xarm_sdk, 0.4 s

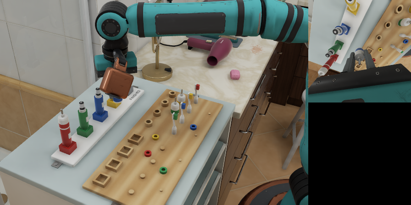R 602 385 140, 0 1 -100, -58 -81 0, 27. Camera -32 1012 735, 51 -64 -58, -78 -63 1
arm.set_servo_cartesian([602.2, 384.5, 139.9, -179.8, 0.3, -35.8])
arm.set_gripper_position(208)

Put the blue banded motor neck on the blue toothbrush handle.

arm.set_servo_cartesian([680.5, 382.3, 159.3, -179.8, 0.1, 12.4])
arm.set_gripper_position(1)
